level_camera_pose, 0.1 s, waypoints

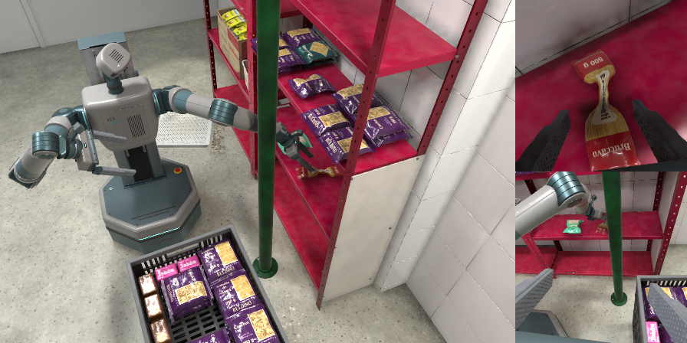R -451 960 980, 68 60 43, 37 23 -90, 128. L 252 1420 1398, 66 75 -4, -6 0 -100, 84. Camera 1499, -1 73 69, 100 1 0
R387740495568560543537523410128 L563855600566575496494500400084

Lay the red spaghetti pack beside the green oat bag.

L535850601566575496494500400084
